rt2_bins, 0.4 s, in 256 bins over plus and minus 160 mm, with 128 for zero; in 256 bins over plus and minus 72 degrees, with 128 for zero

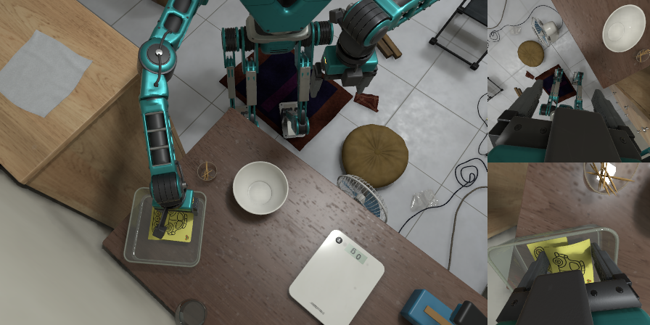R 617 -350 35, 0 -3 -100, 17 99 -3, 81. L 437 51 308, 0 0 -100, 0 -100 0, 94. Camera 850 -195 1024, -33 3 -94, 9 100 0

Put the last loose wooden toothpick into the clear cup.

0 128 128 125 128 128 128 41 128 128 128 128 128 128 0
